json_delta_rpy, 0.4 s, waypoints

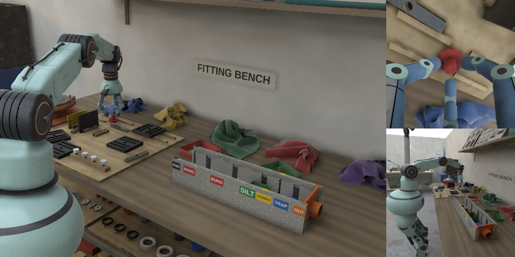R 596 354 54, 0 1 -100, 0 100 1, 32, tips 0 -24 147, 21 12 147, -21 12 146. Base. Camera -472 -834 616, 76 54 -37, 59 -81 2

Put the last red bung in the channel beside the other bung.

{"arm": {"position": {"x": 0.3, "y": -0.4, "z": -7.6}, "rotation": {"roll": -0.4, "pitch": 0.0, "yaw": -0.5}, "thumb": {"thumb_x": 0.0, "thumb_y": 0.9, "thumb_z": -0.1}, "index": {"index_x": -0.6, "index_y": -0.6, "index_z": -0.9}, "middle": {"middle_x": 0.5, "middle_y": 0.0, "middle_z": -0.1}}, "base": {"forward": -0.2, "left": -0.1, "turn_left": 0.0}}
